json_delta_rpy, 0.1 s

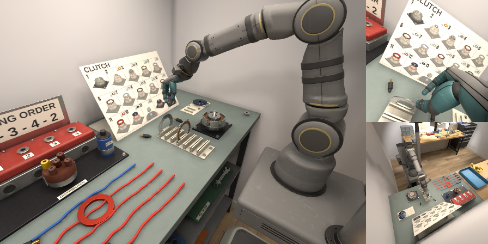R 537 18 150, -4 22 -98, 97 -22 -9, 6, tips 12 26 104, 13 53 106, 5 37 62. Base. Camera 121 536 452, 48 -72 -51, -82 -57 3

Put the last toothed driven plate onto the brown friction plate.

{"arm": {"position": {"x": 1.3, "y": 1.6, "z": -2.0}, "rotation": {"roll": -2.6, "pitch": -0.6, "yaw": 2.9}}}
